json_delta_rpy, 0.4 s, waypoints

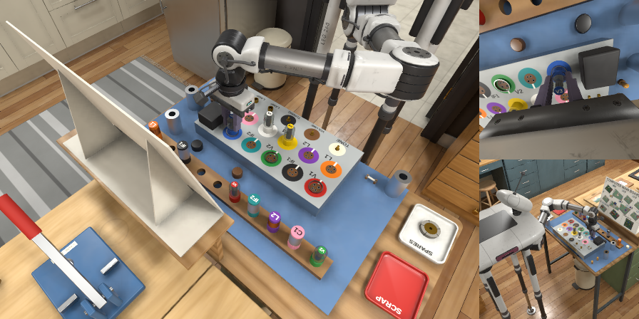R 706 -97 959, 1 0 -100, 0 -100 0, 25. Base. Camera 1123 299 1572, -45 -39 -80, -66 75 0

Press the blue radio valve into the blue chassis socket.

{"arm": {"position": {"x": 0.1, "y": 0.0, "z": 0.0}, "rotation": {"roll": 0.1, "pitch": 0.5, "yaw": 0.0}, "grip": 0.38}, "base": {"forward": -0.1, "left": -0.2, "turn_left": 0.0}}
